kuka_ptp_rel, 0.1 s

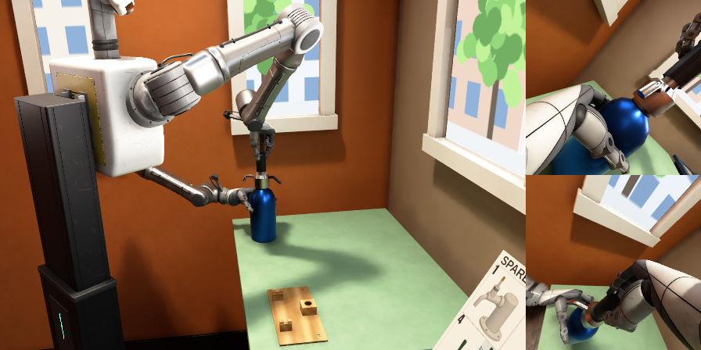R joints 108 37 -129 120 29 -44 125, 586 -5 1080, -1 2 -100, 95 30 0, 27, tips 15 28 134, 26 71 135, 7 71 135, -12 47 60. L joints 29 33 -71 82 47 19 79, 588 -4 895, -8 -98 -17, -100 8 0, 90, tips 9 5 134, 25 -100 136, 6 -101 136, -11 -102 131. Torso joints 883. Base. Camera -555 -1196 1564, 66 68 -32, 71 -70 -3

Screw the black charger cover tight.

R: PTP_REL {A1 0.93, A2 -2.98, A3 1.47, A4 -0.38, A5 7.83, A6 -5.90, A7 6.49}
R: GRIP(12.8)
L: PTP_REL {A1 0.07, A2 -0.13, A3 -0.19, A4 -0.31, A5 0.00, A6 0.24, A7 0.05}
L: GRIP(74.8)
